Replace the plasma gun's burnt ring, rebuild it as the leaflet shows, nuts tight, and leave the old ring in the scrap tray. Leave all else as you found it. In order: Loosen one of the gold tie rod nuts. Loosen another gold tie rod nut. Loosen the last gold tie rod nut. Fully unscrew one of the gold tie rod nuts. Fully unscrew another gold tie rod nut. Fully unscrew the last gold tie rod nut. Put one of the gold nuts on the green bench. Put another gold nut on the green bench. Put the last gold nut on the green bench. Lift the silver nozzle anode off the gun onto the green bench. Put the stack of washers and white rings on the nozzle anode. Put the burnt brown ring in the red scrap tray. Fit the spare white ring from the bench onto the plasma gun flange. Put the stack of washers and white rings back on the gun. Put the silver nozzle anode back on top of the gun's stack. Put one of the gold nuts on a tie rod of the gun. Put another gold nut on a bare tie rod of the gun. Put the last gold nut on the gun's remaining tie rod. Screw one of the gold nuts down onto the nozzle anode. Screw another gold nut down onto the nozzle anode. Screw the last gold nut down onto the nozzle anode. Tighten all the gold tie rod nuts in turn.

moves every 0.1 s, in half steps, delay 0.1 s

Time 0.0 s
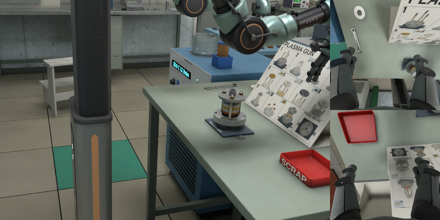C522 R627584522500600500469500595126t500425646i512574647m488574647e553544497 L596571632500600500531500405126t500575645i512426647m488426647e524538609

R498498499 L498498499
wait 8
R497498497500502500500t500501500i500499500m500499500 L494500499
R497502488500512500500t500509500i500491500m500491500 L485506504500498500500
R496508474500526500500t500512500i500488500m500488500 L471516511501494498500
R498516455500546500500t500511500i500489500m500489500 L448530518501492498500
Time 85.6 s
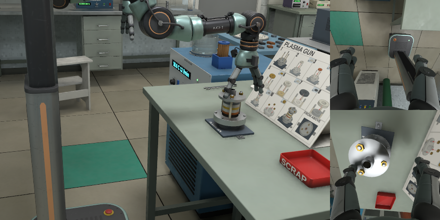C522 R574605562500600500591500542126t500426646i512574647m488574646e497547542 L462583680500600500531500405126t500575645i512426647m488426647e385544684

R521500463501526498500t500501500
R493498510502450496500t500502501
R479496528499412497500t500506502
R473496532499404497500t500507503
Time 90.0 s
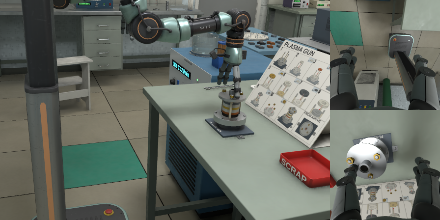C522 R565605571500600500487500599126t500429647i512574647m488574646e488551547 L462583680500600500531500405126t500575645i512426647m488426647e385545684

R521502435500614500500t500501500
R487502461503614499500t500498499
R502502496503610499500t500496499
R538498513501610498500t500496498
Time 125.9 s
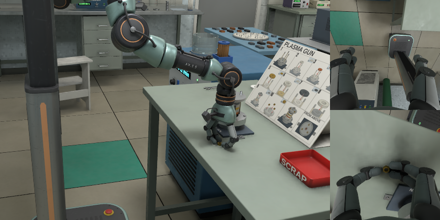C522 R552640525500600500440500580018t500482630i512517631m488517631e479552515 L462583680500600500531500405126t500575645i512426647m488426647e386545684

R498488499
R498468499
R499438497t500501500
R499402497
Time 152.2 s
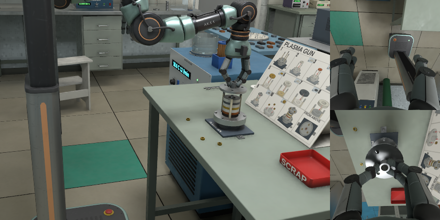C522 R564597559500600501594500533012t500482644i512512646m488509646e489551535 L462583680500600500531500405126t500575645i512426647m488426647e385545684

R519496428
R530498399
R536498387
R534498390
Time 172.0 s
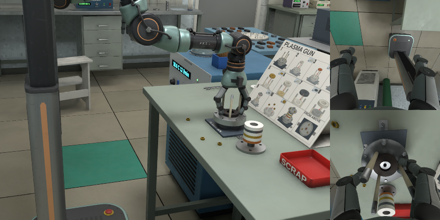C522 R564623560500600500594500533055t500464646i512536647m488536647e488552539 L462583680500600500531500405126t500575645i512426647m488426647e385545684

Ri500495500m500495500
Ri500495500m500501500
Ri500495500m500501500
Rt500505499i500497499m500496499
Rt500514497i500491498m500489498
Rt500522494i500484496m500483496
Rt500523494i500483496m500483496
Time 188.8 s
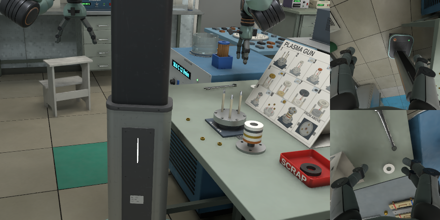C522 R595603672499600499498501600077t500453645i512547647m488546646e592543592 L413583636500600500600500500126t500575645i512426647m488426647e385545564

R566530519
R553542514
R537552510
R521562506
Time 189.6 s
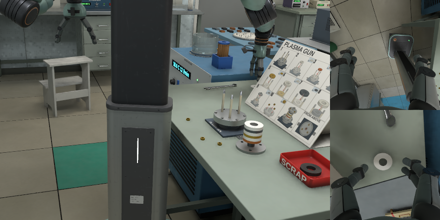C522 R611626677499600500498500600077t500453645i512547647m488546646e588543605 L413583636500600500600500500126t500575645i512426647m488426647e385545564

hold
hold
hold
hold
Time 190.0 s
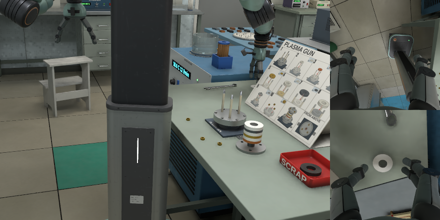C522 R611627677500600500498500600077t500453645i512547647m488546646e588544605 L413583636500600500600500500126t500575645i512426647m488426647e385545564

hold
hold
R498496500
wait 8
R507508491
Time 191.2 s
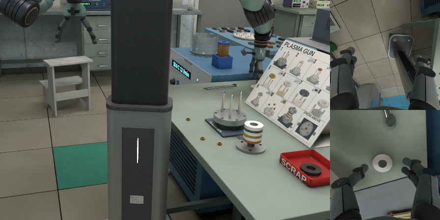C522 R611627677500600500498500600077t500453645i512547647m488546646e588544605 L413583636500600500600500500126t500575645i512426647m488426647e385545564

R516520486
R513532487
R507536495
R500528498
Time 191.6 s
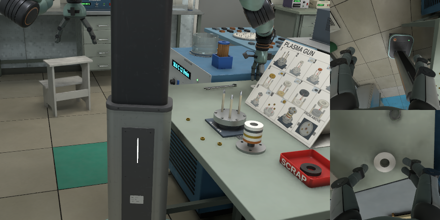C522 R613632675499600500498500600077t500453645i512547647m488546646e586544607 L413583636500600500600500500126t500575645i512426647m488426647e385545564

R500516498
R498506498
hold
hold
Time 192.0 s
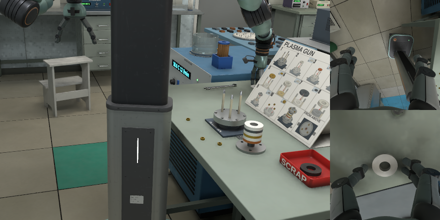C522 R613635675500600500498500600077t500453645i512546647m488546646e586544608 L413583636500600500600500500126t500575645i512426647m488426647e385545564

hold
Rt500503500i500496500m500496500
Rt500504500i500495500m500495500
Rm500495500
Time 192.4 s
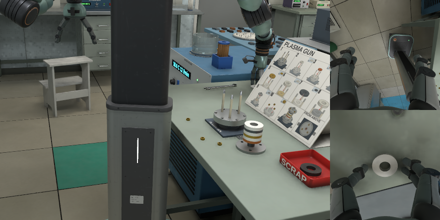C522 R613635675500600500498500600073t500454645i512545646m488544646e586544608 L413583636500600499600500500126t500575645i512426647m488426647e385545564

Rt500505500i500495500m500495500
Rt500505500i500495500m500495500
Rt500505500i500495500m500495500
Rt500505500i500495500m500495500
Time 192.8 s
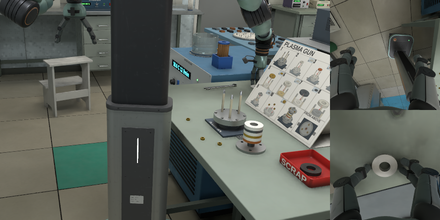C522 R613635675500600500498500600063t500460645i512541646m488539646e586544608 L413583636500600500600500500126t500575645i512426647m488426647e385545564

Rt500505500i500495500m500495500
Rt500505500i500495500m500495500
Rt500505500i500495500m500495500
Rt500505500i500495500m500495500
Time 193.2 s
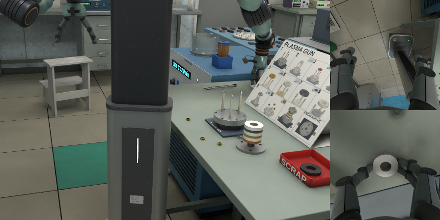C522 R613635675500600500498500600054t500465645i512536646m488536646e586544608 L413583636500600500600500500126t500575645i512426647m488426647e385545564

Rt500499500i500495500m500500501
Rt500501500i500500501
Rt500509498i500495499m500494499
Rt500518496i500489498m500487498
R500502498t500524493i500483496m500482496
Rt500522494m500482496
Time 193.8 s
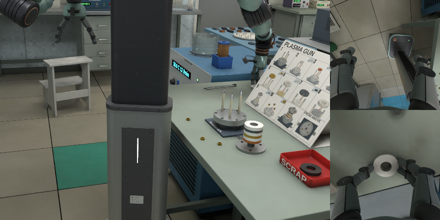C522 R613635675500600500498500600050t500468645i512535646m488535646e586544608 L413583636500600500600500500126t500575645i512426647m488426647e385545564

Rt500522494i500482496m500481496
hold
R500496496
R500490496
R500482500
R500478500
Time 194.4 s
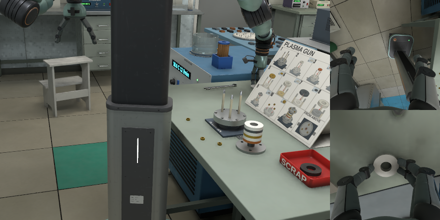C522 R613634675500600500498500600050t500468645i512535646m488535646e586544607 L413583636500600499600500500126t500575645i512426647m488426647e385545564

R500474498
R500474498
R500482498
hold
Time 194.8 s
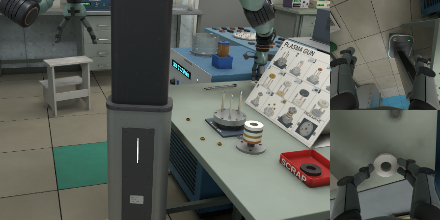C522 R613630675500600500498500600050t500468645i512535646m488535646e588543605 L413583636500600500600500500126t500575645i512426647m488426647e385545564

hold
R498498500
hold
hold
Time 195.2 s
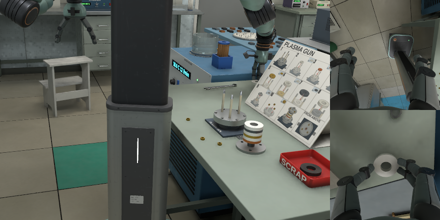C522 R613630675500600500498500600050t500468645i512535646m488535646e588543605 L413583636500600499600500500126t500575645i512426647m488426647e385545564

R498480498
R500460498
R500434498
R496414500
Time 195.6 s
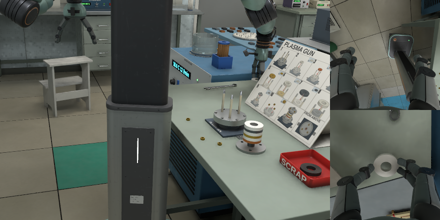C522 R613624675500600500498500600050t500468645i512534646m488535646e591542601 L413583636500600499600500500126t500575645i512426647m488426647e385545564

R488416501
R479426504
R467440511
R452452515
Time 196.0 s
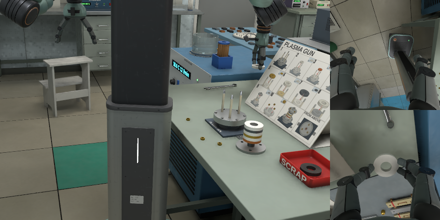C522 R610607676500600500498500600050t500468645i512534646m488535646e596539598 L413583636500600500600500500126t500575645i512426647m488426647e385545564

R440464520
R429474523
R410484529
R398490533
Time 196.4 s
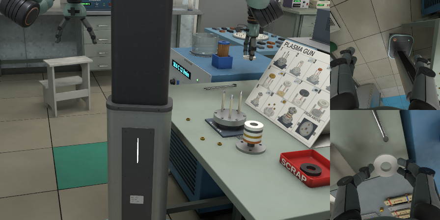C522 R596600681500600500498500600050t500468645i512534646m488535646e588544603 L413583636500600499600500500126t500575645i512426647m488426647e385545564

R394490537
R392492537
R394492535
R400492530
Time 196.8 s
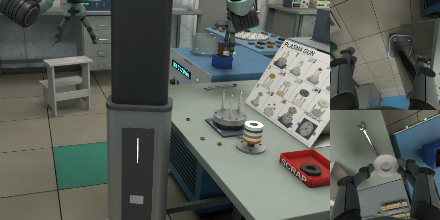C522 R573599689500600500498500600050t500468645i512534646m488535646e568551611 L413583636500600499600500500126t500575645i512426647m488426647e385545564

R421492524
R452494515
R479498506
R494498499
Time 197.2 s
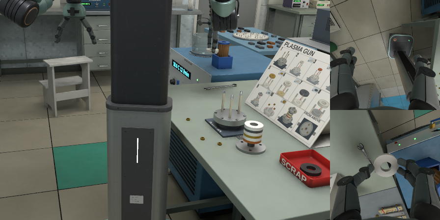C522 R558598694500600500498500600050t500468645i512534646m488535646e557552616 L413583636500600499600500500126t500575645i512426647m488426647e385545564

hold
hold
hold
hold
